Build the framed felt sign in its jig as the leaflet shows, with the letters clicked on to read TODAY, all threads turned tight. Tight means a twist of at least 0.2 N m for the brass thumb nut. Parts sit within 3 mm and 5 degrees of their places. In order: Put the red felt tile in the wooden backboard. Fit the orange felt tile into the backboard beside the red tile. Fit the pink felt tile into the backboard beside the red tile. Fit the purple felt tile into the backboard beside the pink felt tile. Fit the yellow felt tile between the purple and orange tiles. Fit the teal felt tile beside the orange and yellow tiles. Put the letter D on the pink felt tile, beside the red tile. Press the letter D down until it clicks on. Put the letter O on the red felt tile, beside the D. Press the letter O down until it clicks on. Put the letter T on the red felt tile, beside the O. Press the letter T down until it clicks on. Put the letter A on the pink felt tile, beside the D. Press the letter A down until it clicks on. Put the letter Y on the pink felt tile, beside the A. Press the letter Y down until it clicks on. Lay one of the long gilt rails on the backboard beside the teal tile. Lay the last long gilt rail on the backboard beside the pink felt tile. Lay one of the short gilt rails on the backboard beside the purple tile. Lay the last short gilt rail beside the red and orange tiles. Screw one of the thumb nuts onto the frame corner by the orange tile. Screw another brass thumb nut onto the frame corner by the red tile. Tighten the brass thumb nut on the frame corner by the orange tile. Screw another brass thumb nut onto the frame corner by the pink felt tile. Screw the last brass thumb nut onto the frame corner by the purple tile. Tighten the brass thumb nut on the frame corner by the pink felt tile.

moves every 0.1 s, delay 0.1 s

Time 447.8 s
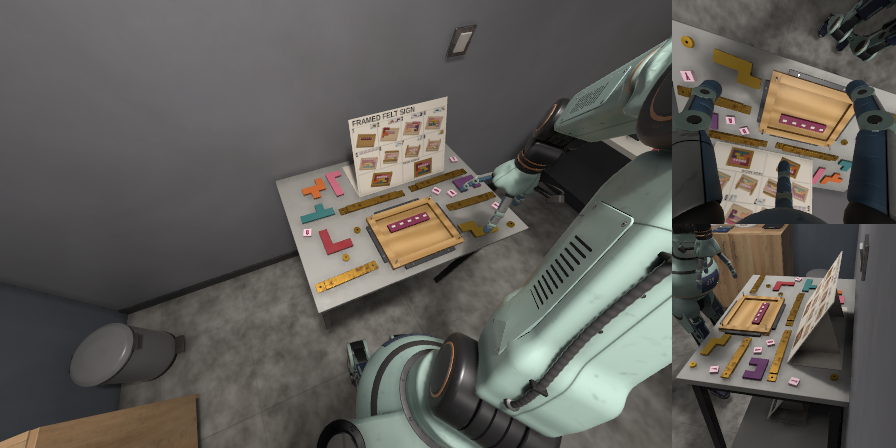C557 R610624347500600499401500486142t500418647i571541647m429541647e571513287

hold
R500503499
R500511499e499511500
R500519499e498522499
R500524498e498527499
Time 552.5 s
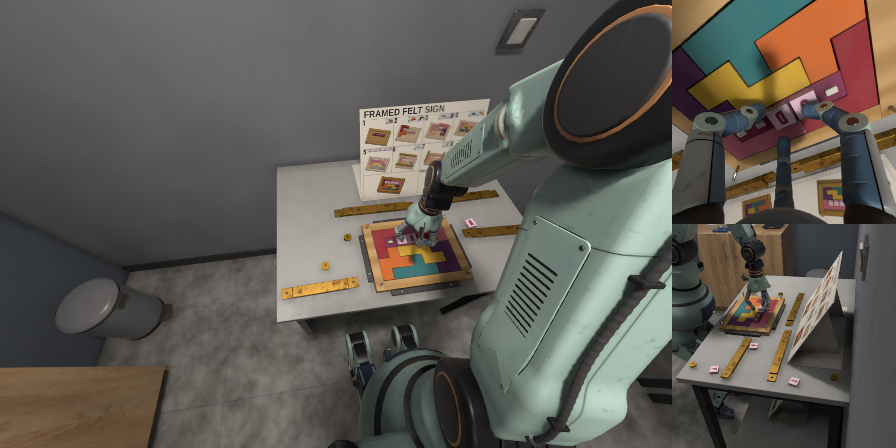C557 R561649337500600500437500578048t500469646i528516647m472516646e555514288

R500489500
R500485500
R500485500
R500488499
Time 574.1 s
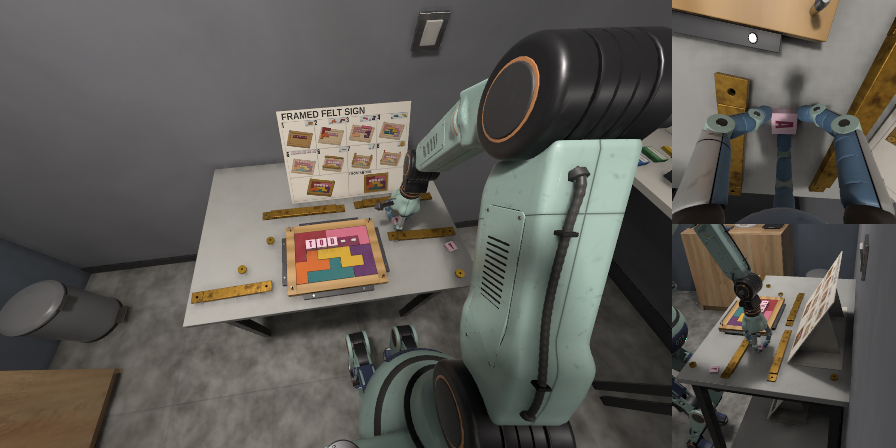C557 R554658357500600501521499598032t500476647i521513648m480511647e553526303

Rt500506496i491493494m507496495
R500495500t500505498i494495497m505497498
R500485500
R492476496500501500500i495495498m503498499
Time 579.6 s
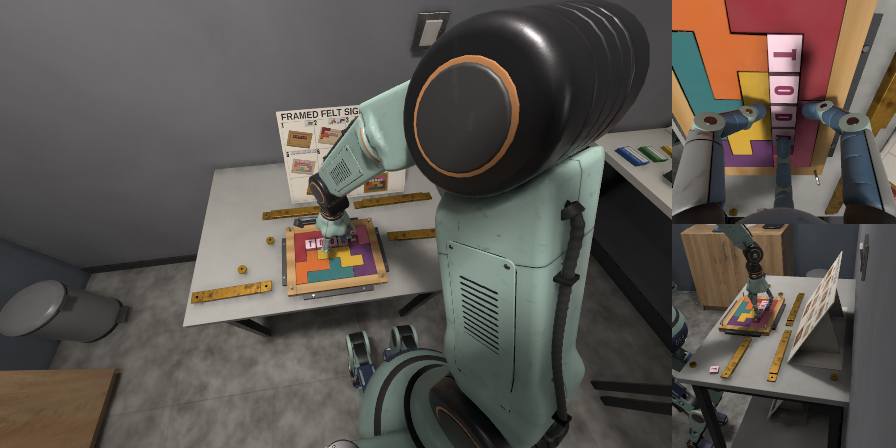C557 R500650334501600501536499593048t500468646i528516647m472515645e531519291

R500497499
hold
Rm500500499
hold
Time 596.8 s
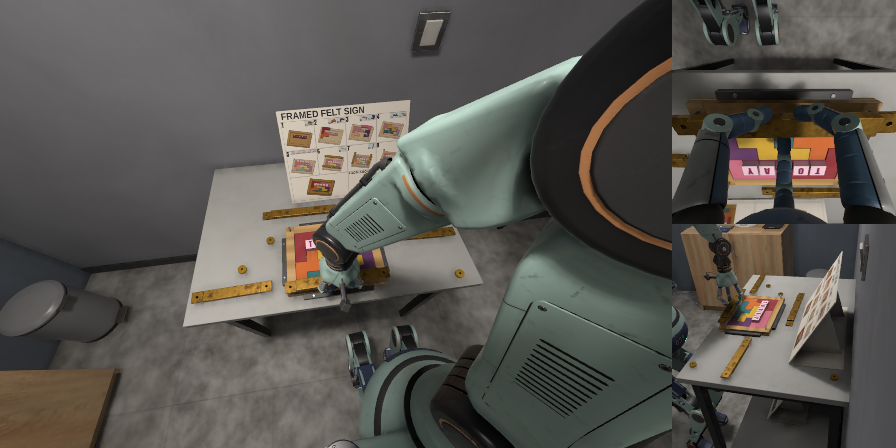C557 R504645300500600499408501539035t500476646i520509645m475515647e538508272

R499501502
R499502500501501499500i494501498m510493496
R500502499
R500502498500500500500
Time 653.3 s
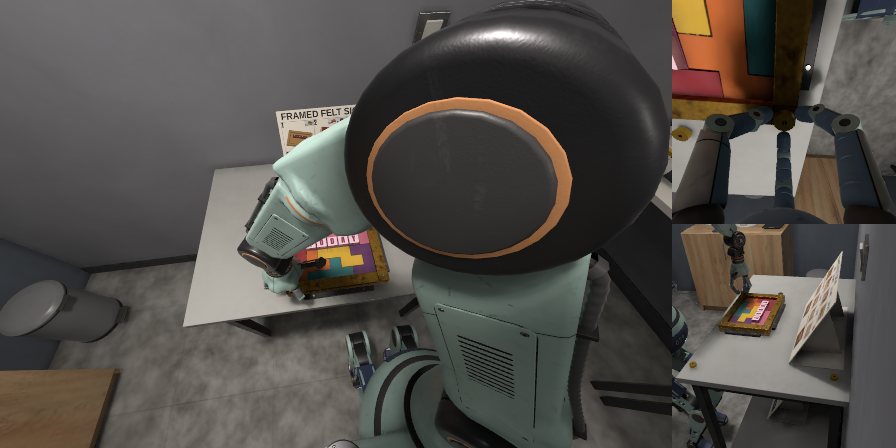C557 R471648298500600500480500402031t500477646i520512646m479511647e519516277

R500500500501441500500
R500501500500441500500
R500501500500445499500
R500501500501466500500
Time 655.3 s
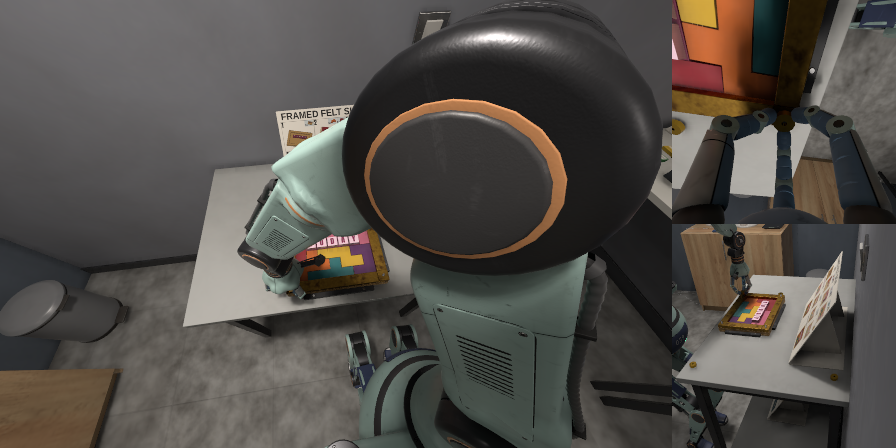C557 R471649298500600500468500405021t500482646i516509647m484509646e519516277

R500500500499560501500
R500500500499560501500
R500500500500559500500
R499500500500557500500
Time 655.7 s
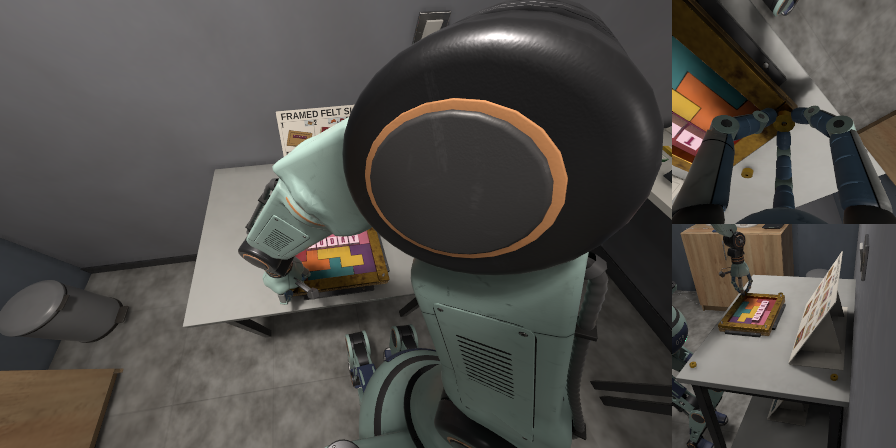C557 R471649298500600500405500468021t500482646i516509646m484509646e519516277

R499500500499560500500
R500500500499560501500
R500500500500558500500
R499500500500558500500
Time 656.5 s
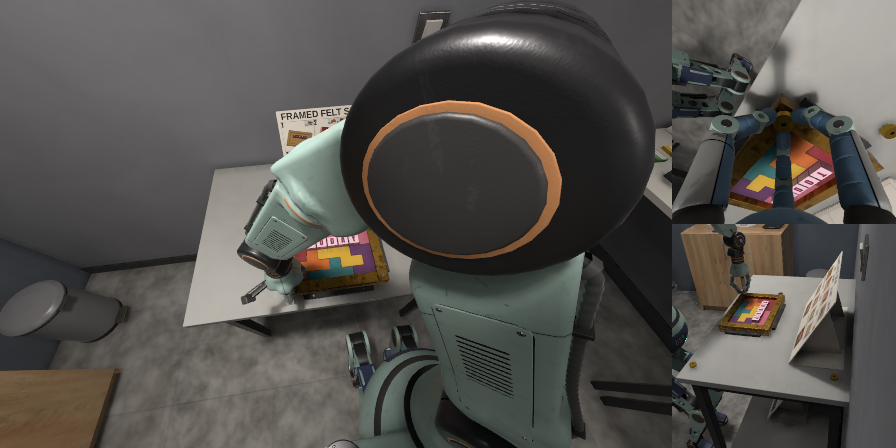C557 R471649298500600500488500599021t500482646i516509646m484508646e519516277

R499500500499559500500
R500500500500558500500
R500500500500558500500t500508497i490493495m511493495
R500500500500558501500
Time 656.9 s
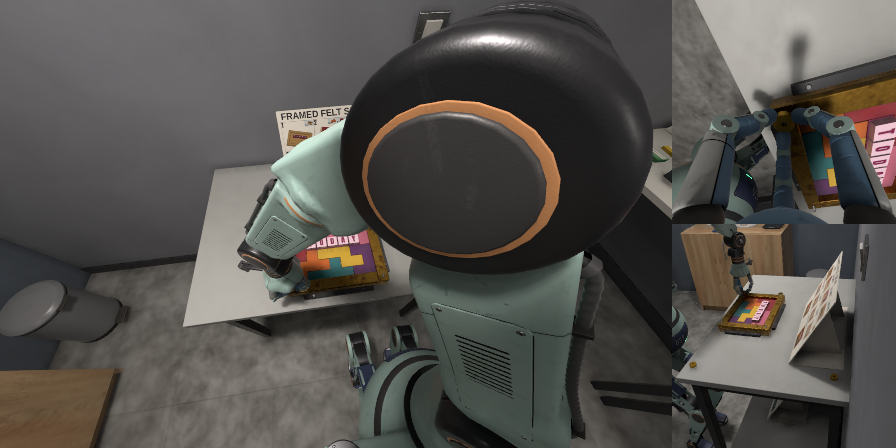C557 R471649298500600500570500571021t500482646i516509646m484509646e519516277

R500500500500559501500
R499500500500556500500
R499500500500534500500
R500500500500511500500
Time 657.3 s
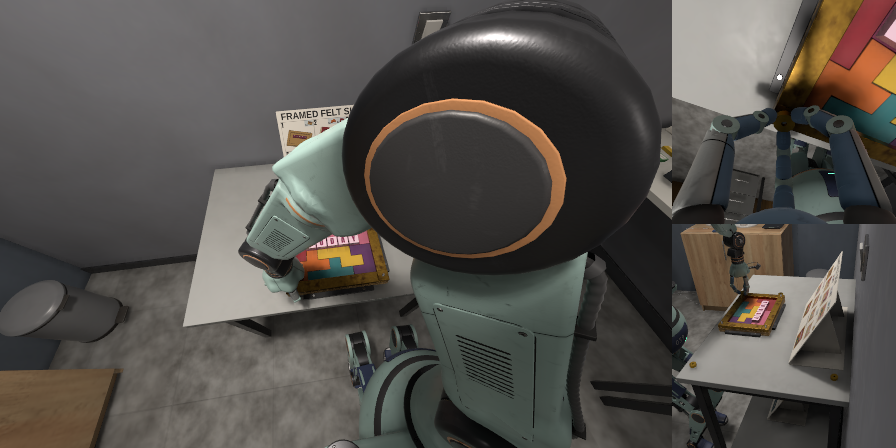C557 R471649298500600500600500492021t500482646i516509646m484509646e519516277

hold
hold
R500500500500494500500t500504498i494497497m505496497
R500500500500489500500t500500499i499500500m501500500
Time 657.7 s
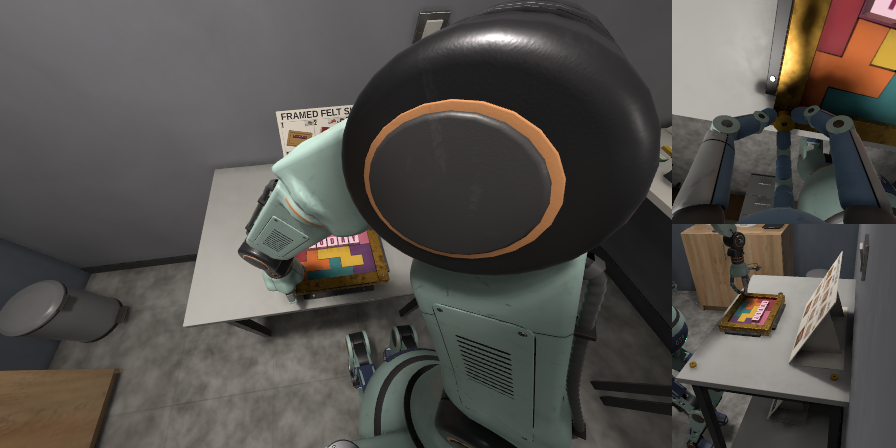C557 R471649298500600500598500483021t500482646i516509646m484509646e519516277

R500500500500487500500t500498500i502501500m498501500
R500499500500485500500t500496500i504501500m497503500
R500499500500474500500
R500500500500462500500m498502500
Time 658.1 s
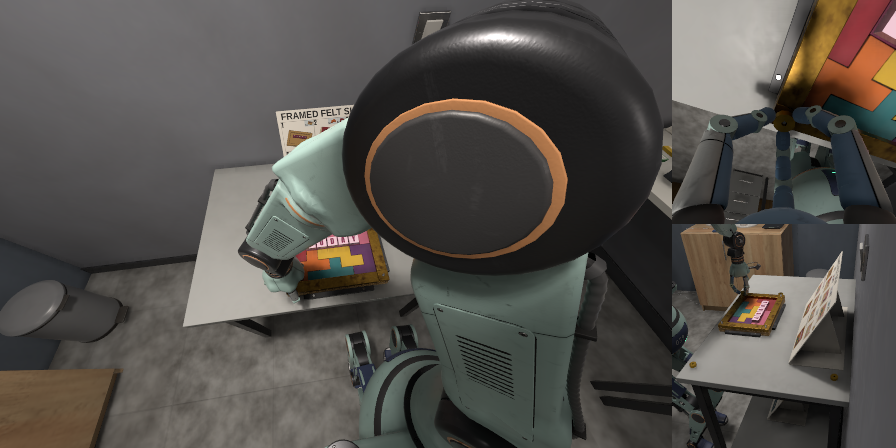C557 R471649298500600500600500502025t500479646i518510647m482509647e519516277

R500500500500457500500t500499500i501501500
R500500500501454500500
R500500500501453500500
R500500500500453500500
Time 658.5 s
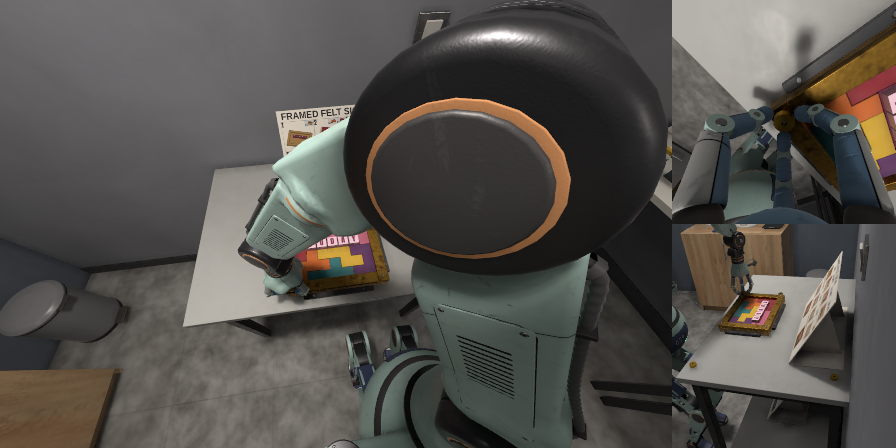C557 R471649298500600501574500568030t500477646i520511647m480511647e519516277

R500501500500452499500
R500501500500457500500
R500500500500473500500
R500500500500490500500
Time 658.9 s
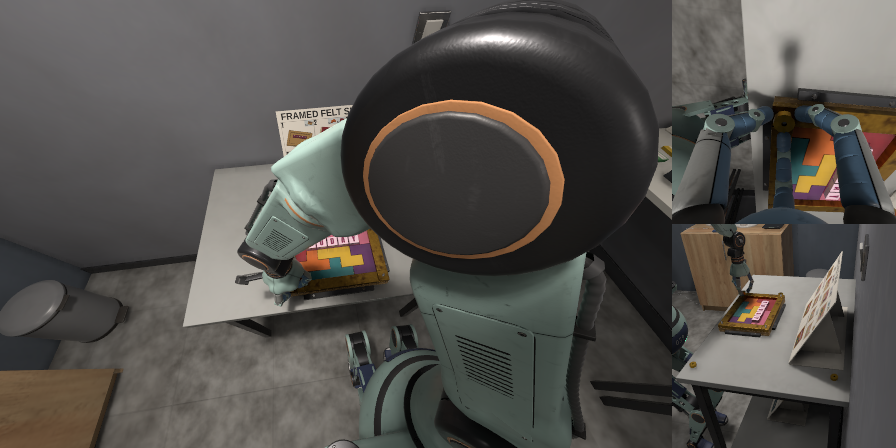C557 R471649298500600500522500598030t500477646i520511647m480511647e519516277

R500500500
hold
R500500500500501500500t500505500i496498500m505498500
R500500500500506500500
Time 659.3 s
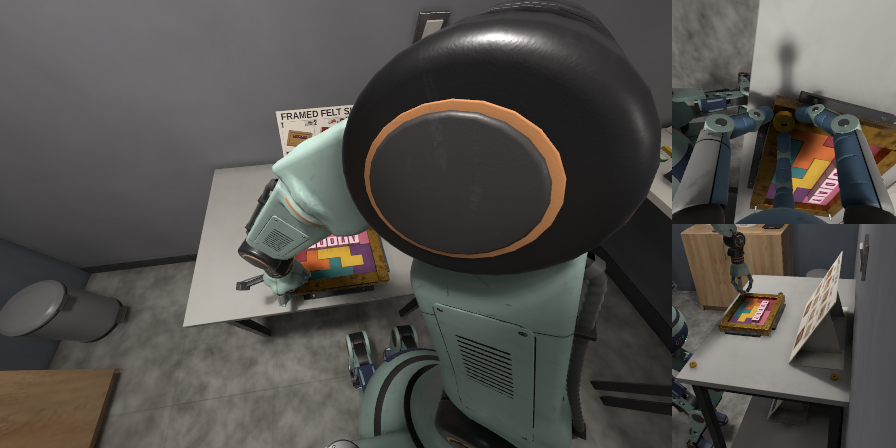C557 R471649298500600500513500599030t500477646i520511647m480511647e519516277

R500500500500511500500t500505500i495498500m505498500
R500500500500513500500t500501500i495497500m500499500
R500500500500515500500t500502499i497498498m503497498
R500500500500526500500t500506497i493496496m507495496
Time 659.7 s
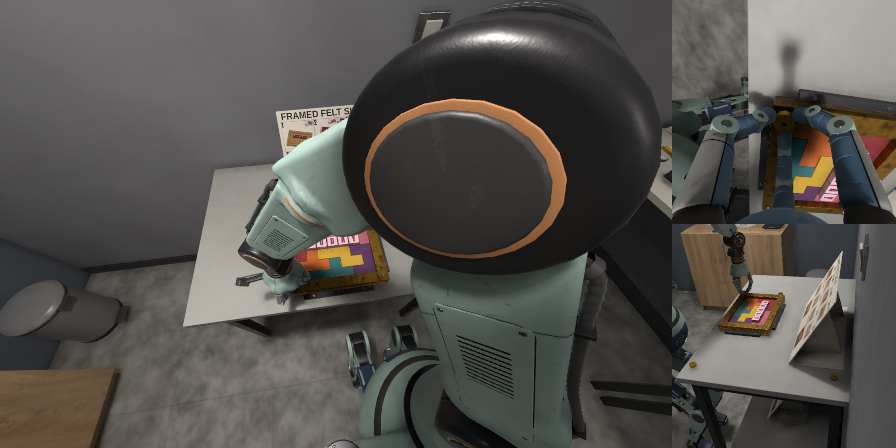C557 R471649298500600500526500597023t500481647i517510647m483510647e519516277

R500500500500537500500t500507497i492496496m509494496
R500500500500541500500i491496496
R500500500500543500500t500507497m509494496
R500500500500544500500t500508497i489495495m510493495
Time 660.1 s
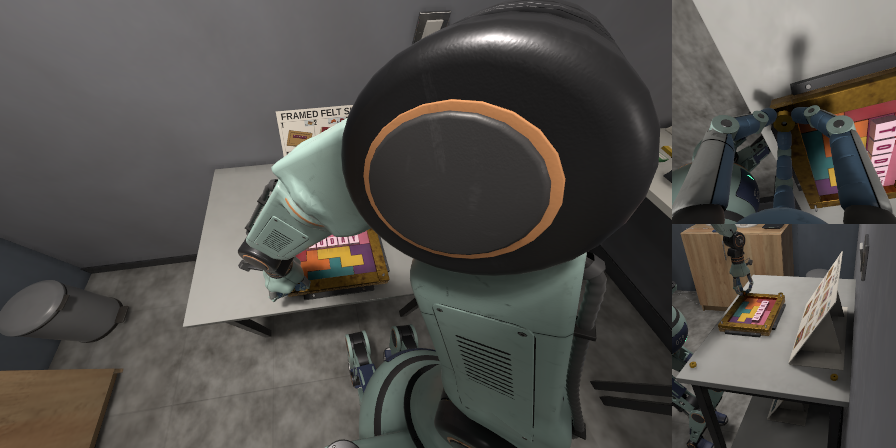C557 R472649298500600500569500572021t500482646i516509647m484510647e519516277

R500500500500543500500t500509496
R500500500500543500500
R500500500500540501500
R500499500500525501500
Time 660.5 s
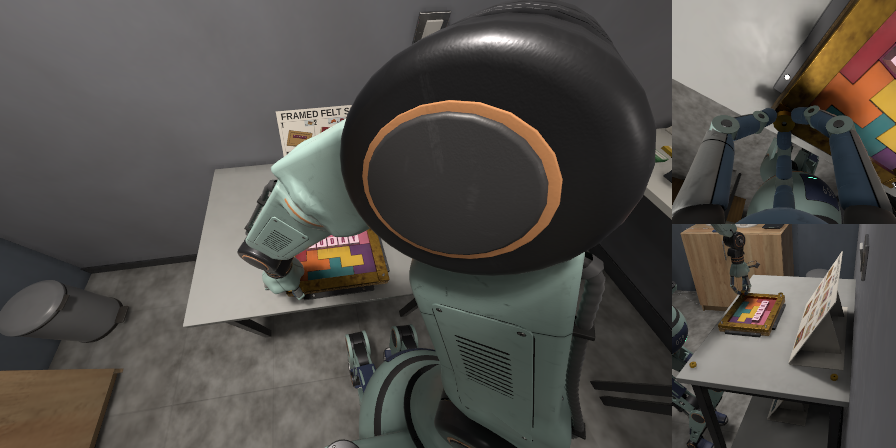C557 R472649298500600500599500515021t500482646i516509646m484509647e519516277

R500499500500509500500
hold
Rt500507497i491495495m509494495
Rt500505498i493496497m507495497
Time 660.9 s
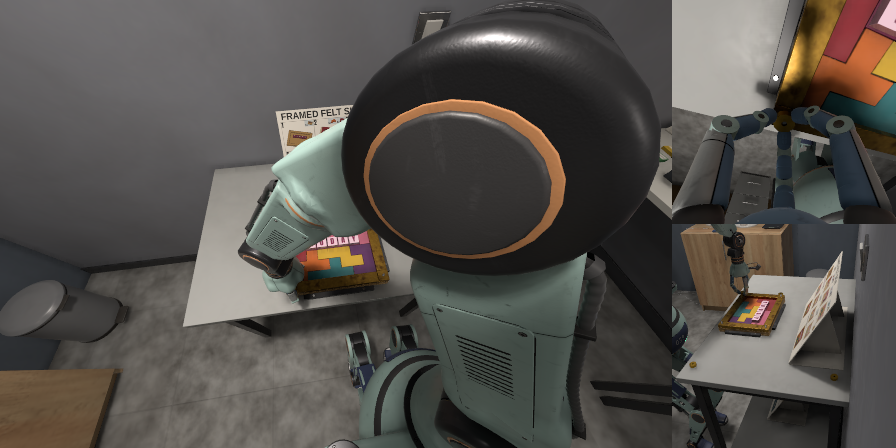C557 R471649298500600500600500492021t500482646i516509646m484509647e519516277

hold
Rt500503499i496498498m504497498
Rt500501500i499500500m501500500
Rt500498500i502501500m498501500
Rt500496500i503502500m497502500
Rt500493499i506503499m494503499
Rt500494500i505503500
Rm496502500
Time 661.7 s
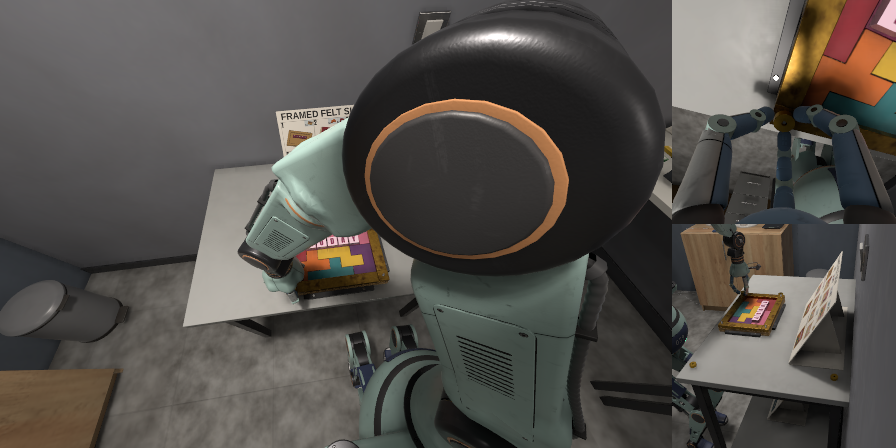C557 R471649298500600500600500492029t500477646i520511647m481512647e519516277

hold
R500495501500499500500
R499487502
R495483509500493500500
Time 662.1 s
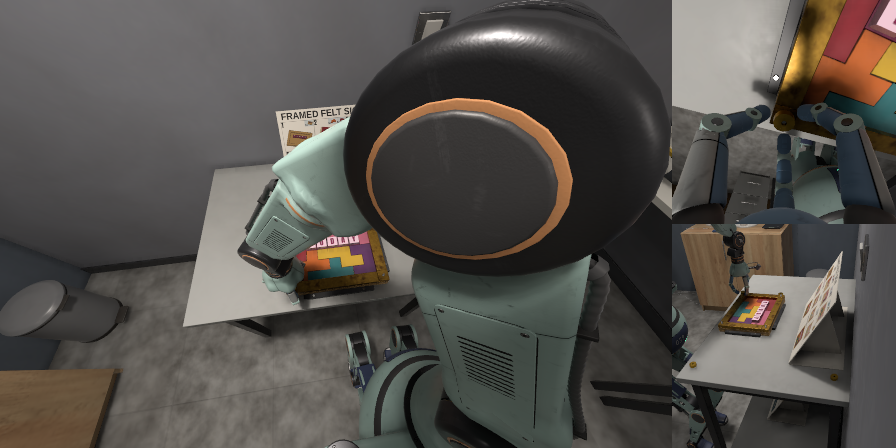C557 R471647298500600500600500493037t500474647i523513647m477513647e520515276

R487485520500481500500
R481490530500468500500
R477494537500457500500
R476497539500451500500
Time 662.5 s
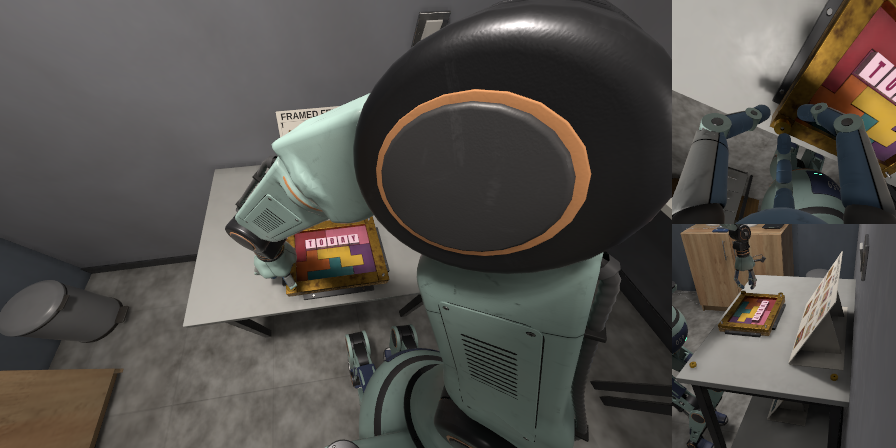C557 R466642306500600500598500521037t500474647i523513647m477513647e520516278

R477499540501448500500
R476502539501447500500
R476504540501446500500
R478508536501450500500
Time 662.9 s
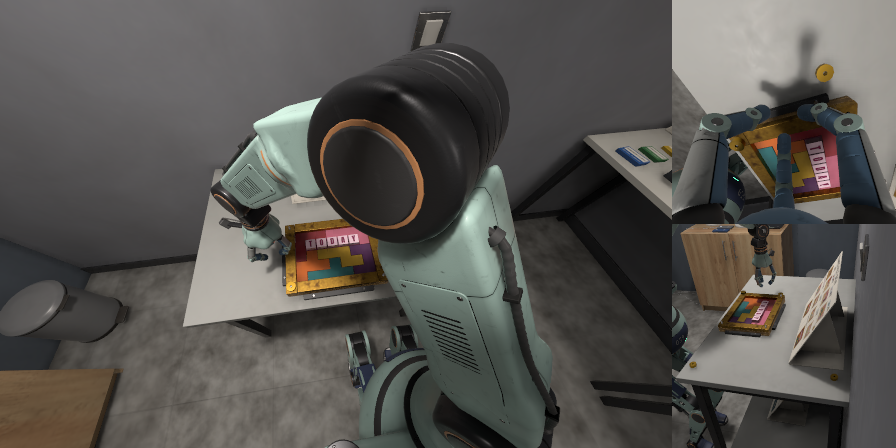C557 R456641323500600500556500583037t500474647i523513647m477513647e512524286

R482513530501456500500
R487517521501466501500
R493517510501481501500
R498513504501491500500
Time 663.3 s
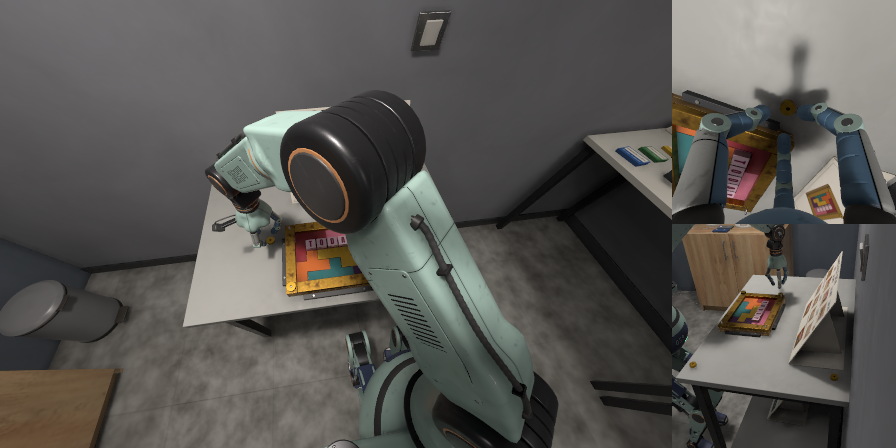C557 R448648337500600500490500600037t500474647i523513647m477513647e505536294

R500506501
hold
hold
R502502501
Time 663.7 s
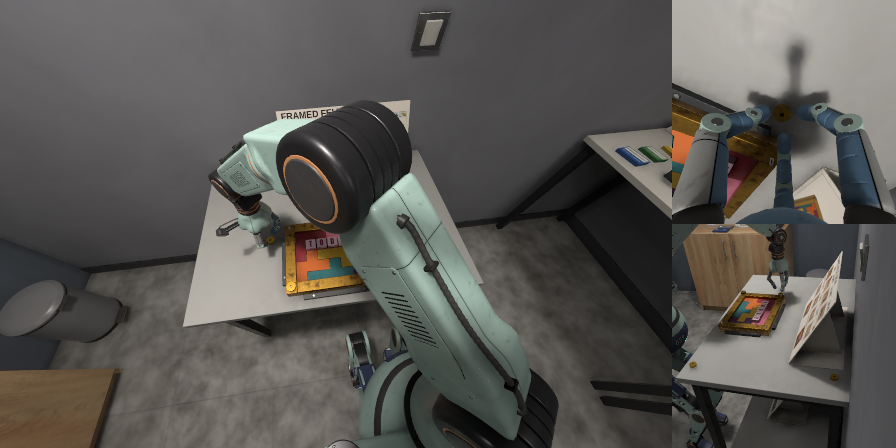C557 R447650338500600500486500599037t500474647i523513647m477513647e504537294

R503504501
R504507501
R504510501
R502512501
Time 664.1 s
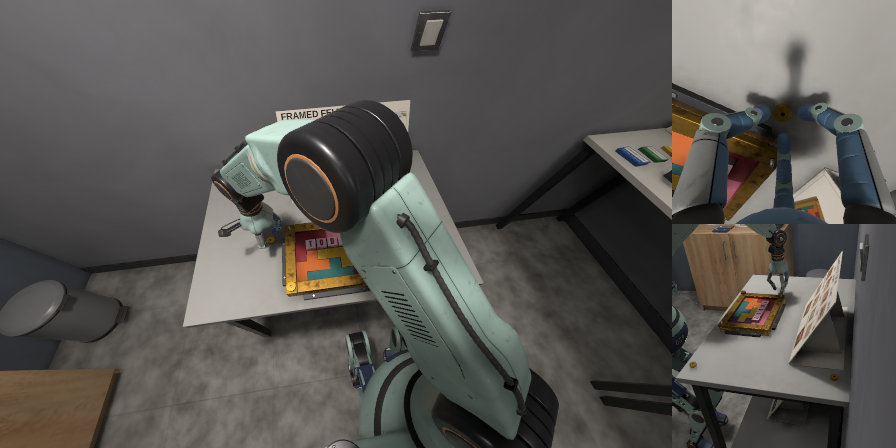C557 R449652338500600500486500599037t500474647i523513647m477513647e504538295

R501512500
R500511500
R500508500
R500504500
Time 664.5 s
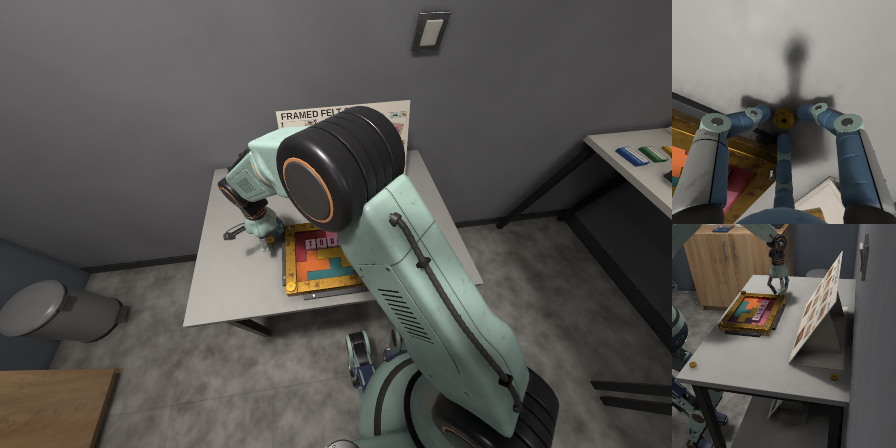C557 R449657338500600500486500599037t500474647i523513647m477513647e503540296

hold
hold
Rt500506500i495497500m505497500
Rt500504499i498499499m502499499
Rt500505498i493496497m506496497
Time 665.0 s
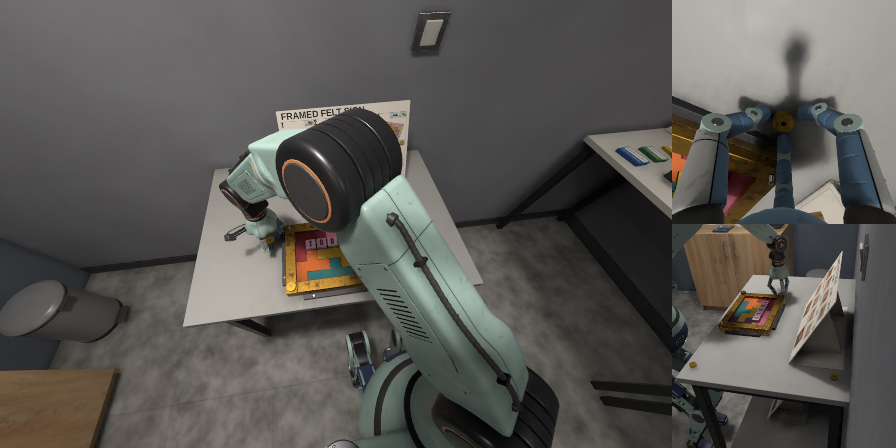C557 R449658338500600500486500599035t500475647i522513647m478513647e503540297

Rt500505500i496498500m504497500
Rt500503501m507496501
Rt500500501i498499501m501499501
R500501500t500497500i496498500m498501500
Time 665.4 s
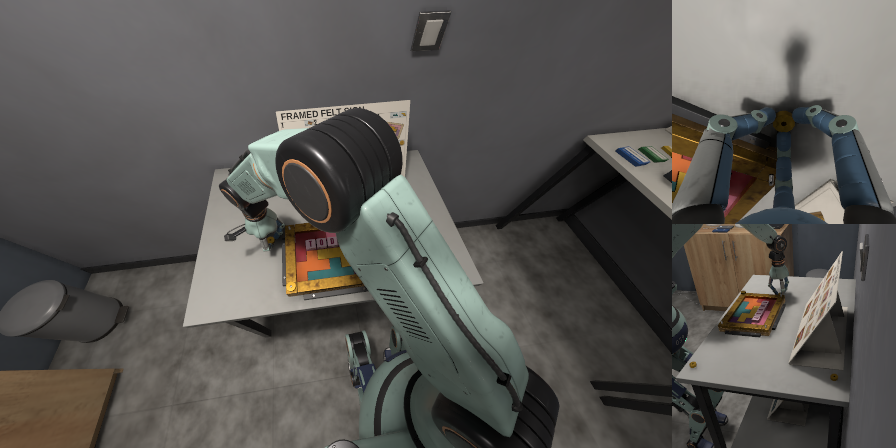C557 R449658338500600500486500599024t500480646i517510646m483510646e503540297

Rt500503499i497498499m503498498
Rt500507498i493496497m508495497
Rt500505499i497498498m506497498
R500499500t500505499i496498498m506497498
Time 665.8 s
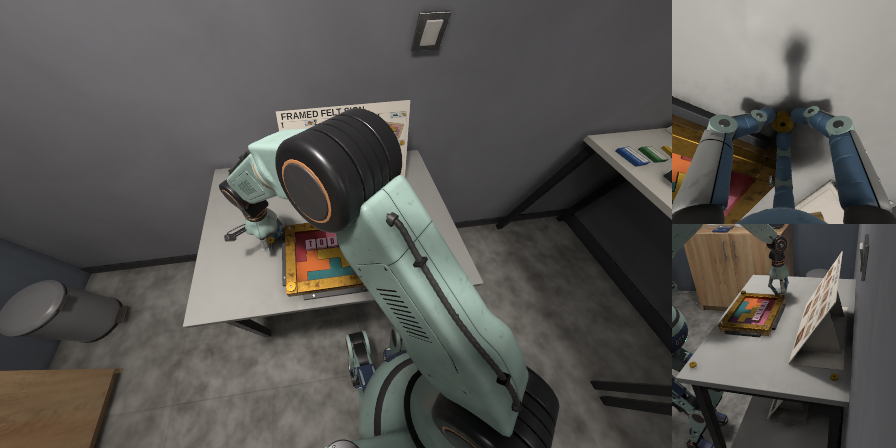C557 R449658338500600500486500599022t500480646i515509646m483509646e503540297

R500493500500498500500t500505498i495497497
R500486500500495500500
R500485500500487500500
R500486500500477500500
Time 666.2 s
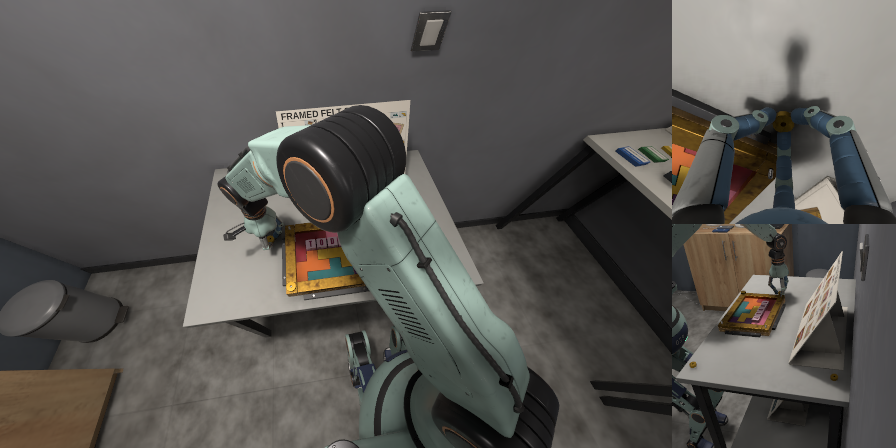C557 R449655338500600500482500598021t500481647i515509646m484510647e504539296

R501486501500464500500
R501485501500455500500m507496497
R502483501500450500500t500506497i494497497m508495496
R503482501500447500500i493496497m509495496
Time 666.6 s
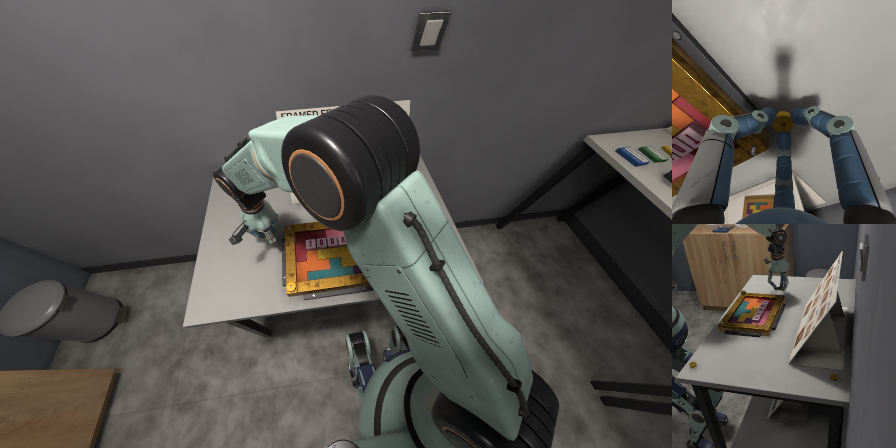C557 R449649338500600500436500577021t500481647i515509646m484510647e506536294

R505481502500445499500
R507481503500446499500
R509483505500447500500
R512485506501447500500
